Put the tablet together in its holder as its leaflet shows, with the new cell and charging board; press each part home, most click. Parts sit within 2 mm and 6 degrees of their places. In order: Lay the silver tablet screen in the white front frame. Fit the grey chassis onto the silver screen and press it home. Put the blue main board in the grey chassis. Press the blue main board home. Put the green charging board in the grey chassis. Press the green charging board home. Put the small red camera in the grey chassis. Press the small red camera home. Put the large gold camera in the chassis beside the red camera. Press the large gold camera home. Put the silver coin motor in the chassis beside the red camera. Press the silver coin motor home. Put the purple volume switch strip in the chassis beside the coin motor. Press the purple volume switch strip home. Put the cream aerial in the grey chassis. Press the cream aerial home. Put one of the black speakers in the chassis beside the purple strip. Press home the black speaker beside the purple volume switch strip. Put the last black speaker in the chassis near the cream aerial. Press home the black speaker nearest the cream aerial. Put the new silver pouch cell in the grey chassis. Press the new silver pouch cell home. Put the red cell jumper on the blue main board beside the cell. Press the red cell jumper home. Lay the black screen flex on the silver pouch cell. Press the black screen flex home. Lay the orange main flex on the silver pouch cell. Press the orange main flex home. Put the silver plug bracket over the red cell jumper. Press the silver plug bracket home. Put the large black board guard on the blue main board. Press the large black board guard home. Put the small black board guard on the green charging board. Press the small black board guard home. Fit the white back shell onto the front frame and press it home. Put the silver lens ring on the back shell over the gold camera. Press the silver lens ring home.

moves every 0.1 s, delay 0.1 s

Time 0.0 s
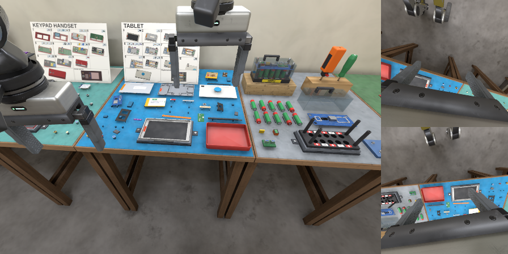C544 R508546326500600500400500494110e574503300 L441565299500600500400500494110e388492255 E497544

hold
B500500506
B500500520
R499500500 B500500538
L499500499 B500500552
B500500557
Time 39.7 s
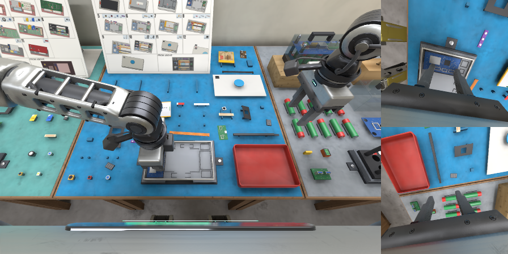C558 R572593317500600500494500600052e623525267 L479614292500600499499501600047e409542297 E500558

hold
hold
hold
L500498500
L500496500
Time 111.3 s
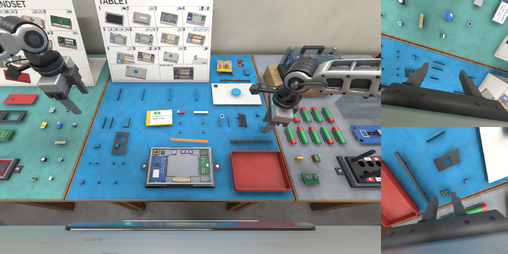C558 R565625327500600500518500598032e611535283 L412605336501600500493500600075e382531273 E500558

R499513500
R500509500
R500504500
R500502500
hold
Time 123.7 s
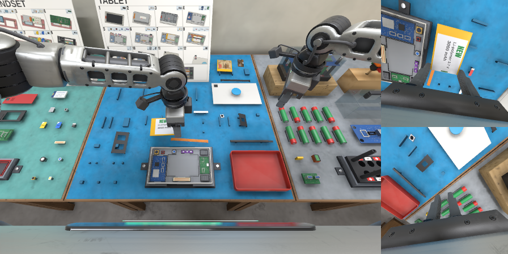C558 R572604337500600500545500589018e614530281 L493617316500600501496499600066e424543303 E500558

L527500446499502500500
L524502452500502500500
L520505460500502500500
L512508475e515508500
L506510487e508505500
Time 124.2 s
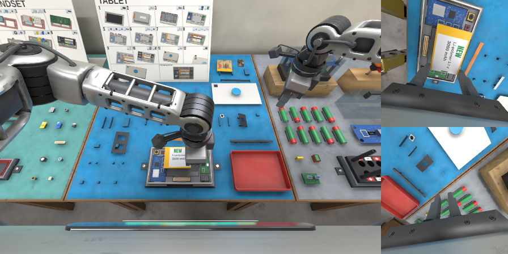C558 R572604337500600500545500589018e614530281 L504619293500600501499499600066e434549304 E500558

L502508496
L501504499
hold
hold
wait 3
L500504499495501499500
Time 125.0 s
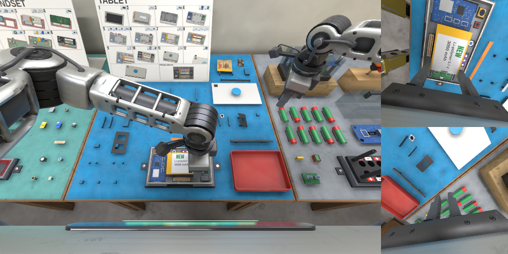C558 R572604337500600500545500589018e614530281 L505621292500600500499500600066e435549303 E500558

L500507499491501498500
L500507499493501498500
L500505500497500500500
L500503500
L500502500500500500500
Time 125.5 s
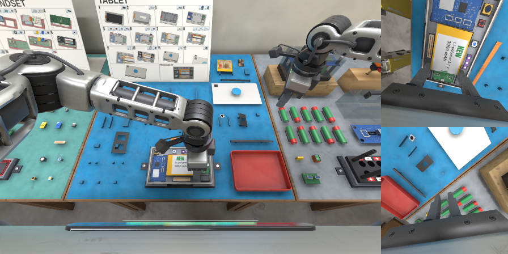C558 R572604337500600500545500589018e614530281 L505624292502600491500509600066e434552302 E500558

L500501502
L500500503501500500500
L499502502506500500500
L498503500511500500500
hold
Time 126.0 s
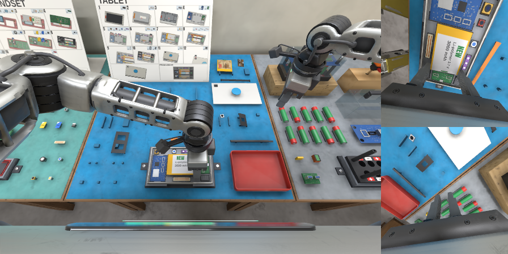C558 R572604337500600500545500589018e614530281 L505625292502600497500503600066e434552302 E500558

L499501500502500501500
hold
L500501499501500501510
L500501499501500501505
hold
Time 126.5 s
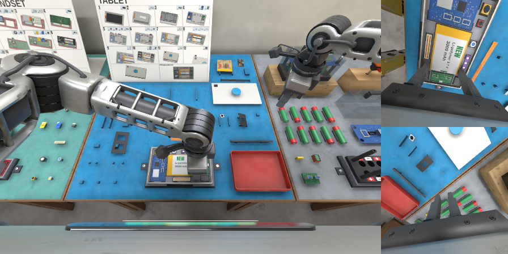C558 R572604337500600500545500589018e614530281 L505625292501600502500498600076e435552303 E500558

L500497500
L500494500
hold
hold
hold
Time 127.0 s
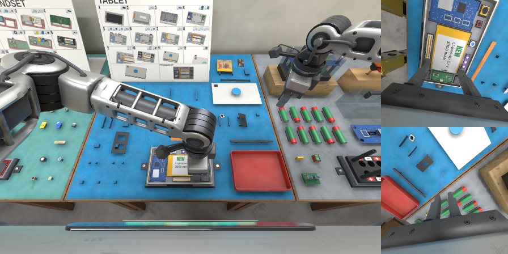C558 R572604337500600500545500589018e614530281 L505624292501600502500498600071e435551303 E500558

L500500500500500500460
L500500500500500500460
L500500500500500500477
hold
L493500500499500500500
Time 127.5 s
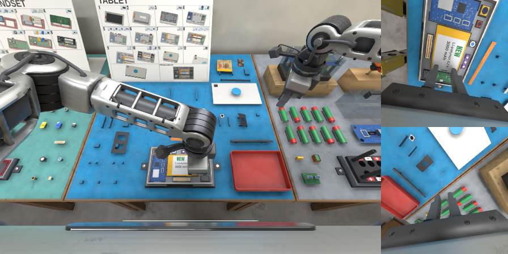C558 R572604337500600500545500589018e614530281 L505624292501600502500498600030e435551303 E500558

L481500500
L475500500499500500500
L477502500
L485503500499500501500
L493502500
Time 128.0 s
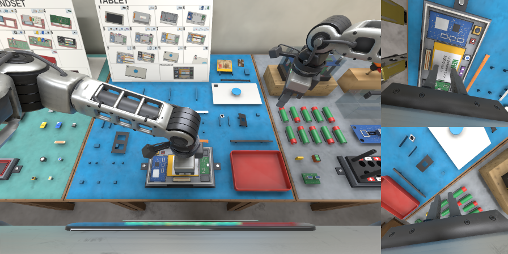C558 R572604337500600500545500589018e614530281 L495625292501600501500499600030e426550301 E500558

L499502500
L500503500
hold
hold
L500499500
L500495501
